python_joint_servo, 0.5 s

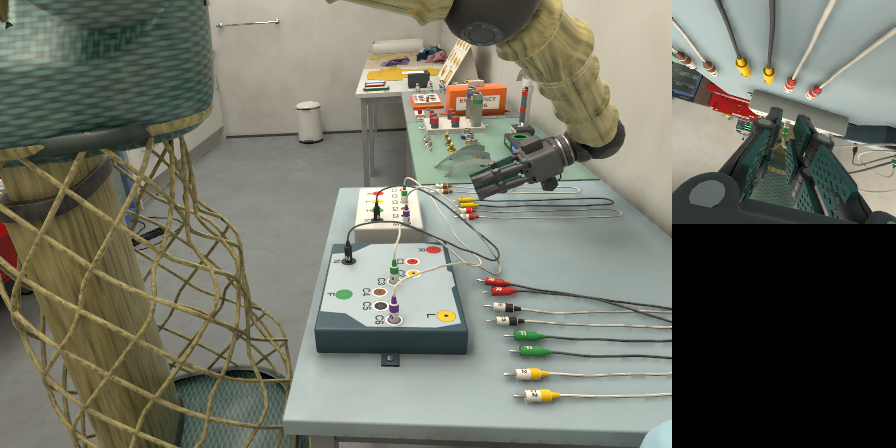R joints 76 15 61 51 -32 -105 41, 699 -64 71, -89 23 -39, -25 -97 -1, 16. Torso joints 821. Base. Camera 290 -896 424, 10 90 -43, 99 -15 -7
arm.servo_j([1.322, 0.266, 1.067, 0.896, -0.563, -1.834, 0.722])
arm.gripper.move(0.016)
torso.move(0.821)
base.move(0.000, 0.000, 0.000)

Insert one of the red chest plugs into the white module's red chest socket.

arm.servo_j([1.286, 0.226, 1.052, 0.814, -0.559, -1.888, 0.690])
base.move(0.000, 0.000, 0.001)
